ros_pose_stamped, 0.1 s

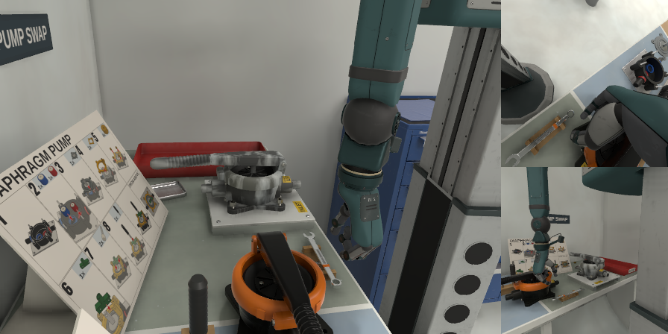R 270 273 117, 22 -56 -80, -28 75 -60, 16, tips 15 25 124, 15 68 126, 6 43 74. Base. Camera 455 801 478, -3 -92 -39, -100 2 4
pose: {position: {x: 0.2698, y: 0.2729, z: 0.1166}, orientation: {x: -0.170, y: 0.934, z: -0.309, w: 0.061}}
gripper: {position: 0.0158}
thumb: {thumb_x: 0.0154, thumb_y: 0.0249, thumb_z: 0.1241}
index: {index_x: 0.0150, index_y: 0.0681, index_z: 0.1256}
middle: {middle_x: 0.0063, middle_y: 0.0433, middle_z: 0.0737}
base: {forward: 0.0000, left: 0.0000, turn_left: 0.000}

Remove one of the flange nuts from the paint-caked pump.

pose: {position: {x: 0.2961, y: 0.2369, z: 0.1490}, orientation: {x: -0.180, y: 0.931, z: -0.311, w: 0.061}}
gripper: {position: 0.0109}
thumb: {thumb_x: 0.0154, thumb_y: 0.0278, thumb_z: 0.1241}
index: {index_x: 0.0155, index_y: 0.0649, index_z: 0.1251}
middle: {middle_x: 0.0063, middle_y: 0.0436, middle_z: 0.0739}
